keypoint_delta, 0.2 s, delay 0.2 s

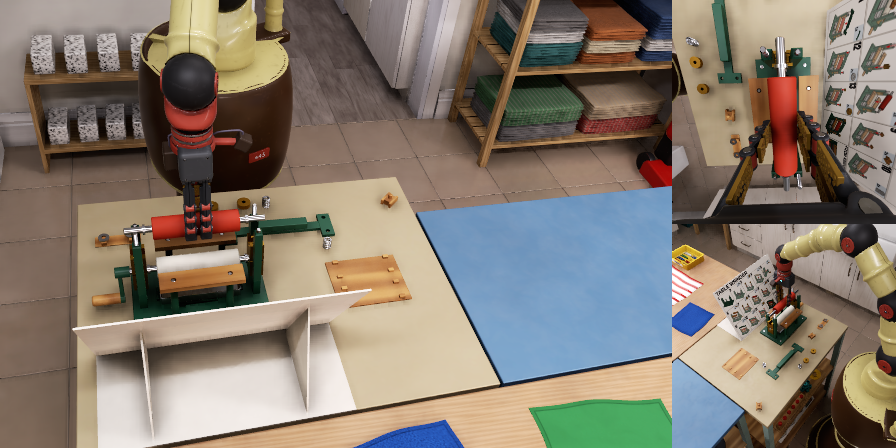R -155 823 876, 1 100 1, 26 1 -97, 39. Base. Camera 1017, 7 68 73, 99 -11 0

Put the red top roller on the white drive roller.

R500532501504501490498500507 B500500500
